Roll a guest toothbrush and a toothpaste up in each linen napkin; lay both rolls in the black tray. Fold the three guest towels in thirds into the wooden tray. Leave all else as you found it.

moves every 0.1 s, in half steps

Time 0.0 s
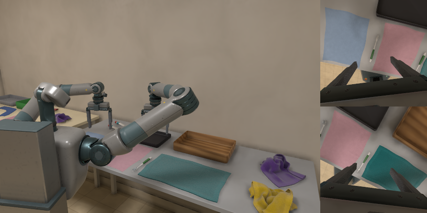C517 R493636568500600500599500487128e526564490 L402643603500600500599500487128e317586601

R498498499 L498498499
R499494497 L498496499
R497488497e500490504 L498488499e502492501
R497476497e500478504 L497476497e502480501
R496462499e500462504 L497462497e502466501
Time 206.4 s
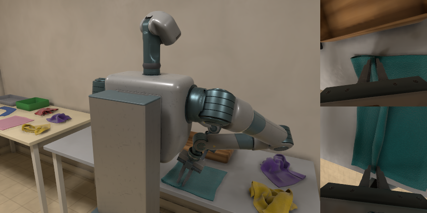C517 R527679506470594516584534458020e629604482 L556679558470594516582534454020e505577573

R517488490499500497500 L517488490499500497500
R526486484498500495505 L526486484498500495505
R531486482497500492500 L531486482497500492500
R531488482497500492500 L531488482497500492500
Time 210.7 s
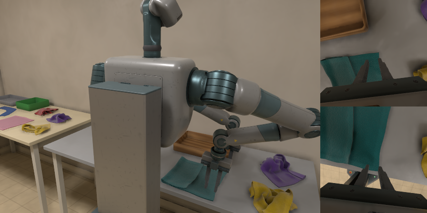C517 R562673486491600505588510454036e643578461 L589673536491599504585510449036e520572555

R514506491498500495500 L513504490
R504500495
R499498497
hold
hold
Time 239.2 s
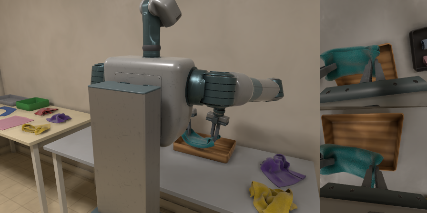C517 R584654583490599506582511444011e625555506 L548654608510599493418512556010e460564592

R536506566501488498500 L526506549502488501500
R536510566501488498500 L527508552502488501500
R537512564501488498500 L529512552502488501500
R534514556501490498500 L526514549504490501500
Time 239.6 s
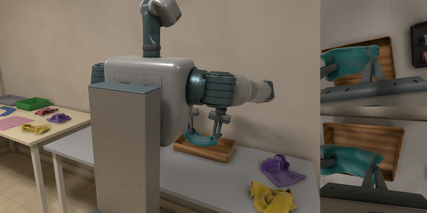C517 R590656594490599505585511449011e618559512 L552656617510599494415512551010e468565590

R528516548501492498500 L524516544504490501500
R522518537501494498500 L517518533
R516522526 L513522522
R509534514501496498500 L504532510
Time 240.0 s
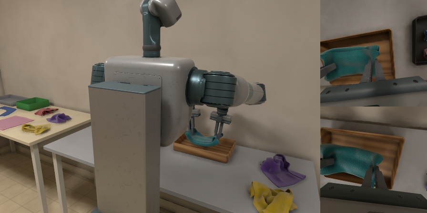C517 R594660601491599505587511451011e611562517 L555660622509599495413511549010e476567587

R502546505 L500546504
R502560501501498498500 L497560501
R500570496 L498570499
R500566496 L496566499
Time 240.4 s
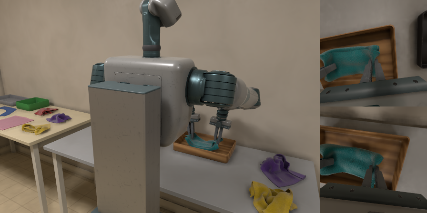C517 R594670601491599505587510452011e606569519 L555669623509599495413511549010e480573584

R500554496 L496554499
R499532497 L497532497
hold
L497502497500498500500
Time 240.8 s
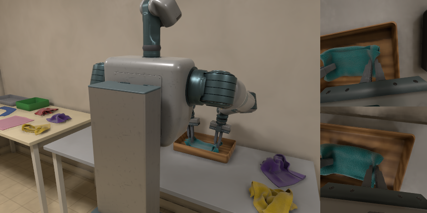C517 R594675601491599505587510452011e602573519 L555675623509599495413511549010e482577581

hold
hold
hold
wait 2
R498494495 L495496496
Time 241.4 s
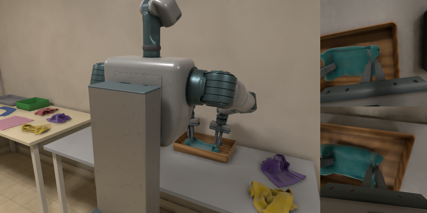C517 R594676601491599505587510452011e602574519 L555675623509599495413511549010e483577581

hold
hold
hold
hold
R507496492499500497518 L488496502501500503519
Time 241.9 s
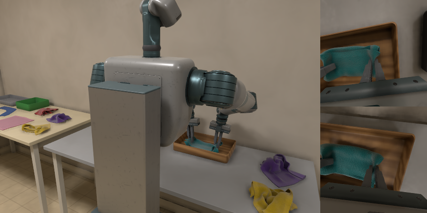C517 R594675601491599505587510452011e603573519 L555675623509599495413511549010e482577581

R516496487499500497540 L481496505501500503540
R523494481498500495537 L472494511502500505540
R524492482498500495500 L472492511502500505540
R519480486498500495500 L477480508504498506540
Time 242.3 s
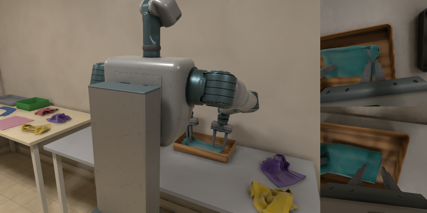C517 R597675599493600504587508451058e605573518 L552675625507600496413508549017e481576582

R510466491498500495500 L485466505505498504540
R505444493497500497500 L491444501503500503511
R502426494497500497500 L494426498503500503500
R502414494497500497500e517444505 L494414498
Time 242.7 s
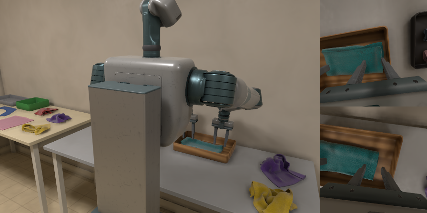C517 R599668598496600502587505451058e608567517 L550668626505600498413506549058e477572585

R498414495 L497412497501500503500
R498424495499500497500 L497424497
R499442497 L498440499499500502500
R499464497 L497464497
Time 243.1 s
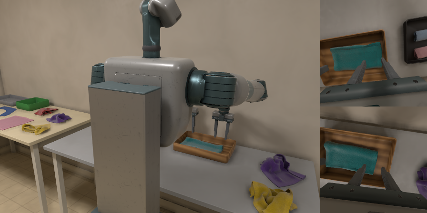C517 R599656598497600502587503451058e612558517 L550656625504600498413504549058e474564589

hold
hold
R499494497
hold
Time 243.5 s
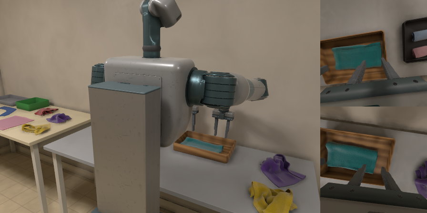C517 R599654598497600502587503451058e613557517 L550654625503600498413504549058e474563589

R499496497
R500496494 L498496495502502501500
R503496486 L497496492502504501500
R511492472498500499500 L495494485502510501500
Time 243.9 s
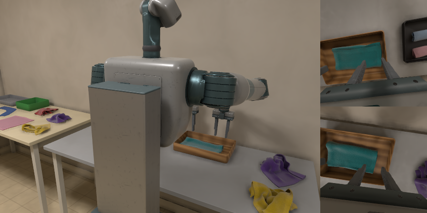C517 R599653598497600502587503451058e613557516 L550654625503600498413504549058e474563589

R520488456 L494490476502516501500
R526482439499500497500 L492488465502522501500e493490506
R533480423 L492484456502528501500e486484507
R538476410 L488484448501534503500
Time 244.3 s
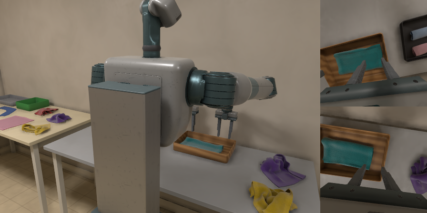C517 R603651590498600501587502451058e621554510 L549652621503600499419503558058e471561590

R544476399498500499500 L486482443501538503500
R547474392 L486484438501542503500
R547476385496500499500 L487482435499544502500
R547476385 L485482434499544502500
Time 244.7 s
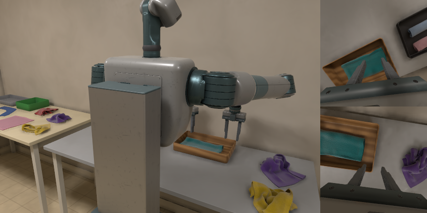C517 R611648573499600501587501451058e634549496 L547650612501600500434501575058e466558592

R546480385 L485482436499544502500
R543482390498500499500 L485486436499544502500
R539486395e545482414 L485488440500542500500
R535490402498500499500 L484490442500540500500
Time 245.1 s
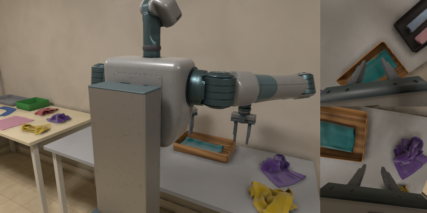C517 R618645556500600500587500451058e643545480 L545648602500600500454500589058e463556593

R530494407 L485490445500538500500
R527496410 L485492445500538500497
R527498410 L483494444500538500500
R528498408 L482494441500540500500
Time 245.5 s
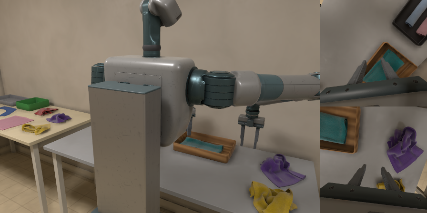C517 R624645541500600500587500451058e649544467 L543647593500600500474500597055e461555594

R527500403 L481494439499542502500
R526500401500498500497 L482494437499544502497
R524500400 L482494437497544501500
R524500400 L482496437498544499500
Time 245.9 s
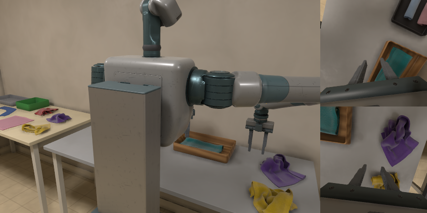C517 R628645526500600500588500452055e653543451 L541646583500600500498500600052e460554594

R524500400e509494411 L480496436498544499500
R524500402498500499500 L480496436500544500496
R523500404 L480494436500544500500
R522500407 L481494439500542500500
